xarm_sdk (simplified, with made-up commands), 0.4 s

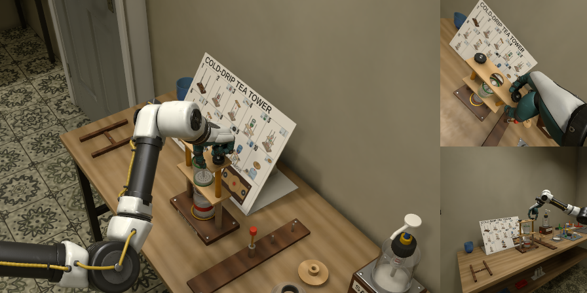R 505 -561 278, 1 0 -100, 89 -46 1, 37, tips 17 23 124, 24 71 125, 10 80 127, -10 40 66, -21 39 60. Base. Camera -389 -773 1148, 72 15 -67, 21 -98 0
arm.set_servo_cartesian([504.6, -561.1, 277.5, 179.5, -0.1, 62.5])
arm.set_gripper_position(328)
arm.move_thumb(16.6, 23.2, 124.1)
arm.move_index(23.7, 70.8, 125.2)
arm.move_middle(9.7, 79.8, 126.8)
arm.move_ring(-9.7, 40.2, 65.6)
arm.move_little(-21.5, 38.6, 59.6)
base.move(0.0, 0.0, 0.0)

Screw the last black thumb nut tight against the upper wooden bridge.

arm.set_servo_cartesian([515.5, -578.2, 276.5, 180.0, 0.3, 61.8])
arm.set_gripper_position(290)
arm.move_thumb(15.5, 23.0, 124.0)
arm.move_index(23.5, 70.3, 124.9)
arm.move_middle(5.9, 70.0, 124.6)
arm.move_ring(-9.8, 40.4, 64.8)
arm.move_little(-21.3, 38.6, 59.6)
base.move(-0.2, -0.2, -0.1)
